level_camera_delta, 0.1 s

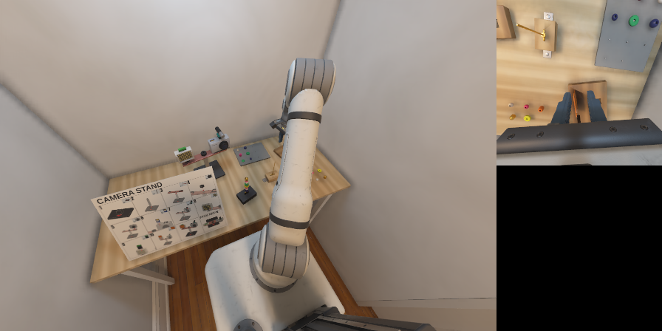R 190 616 680, -1 100 0, -55 0 83, 26. Base. Camera 774, 0 77 64, 100 0 0

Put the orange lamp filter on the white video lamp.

R538533509501499500500 B500500500
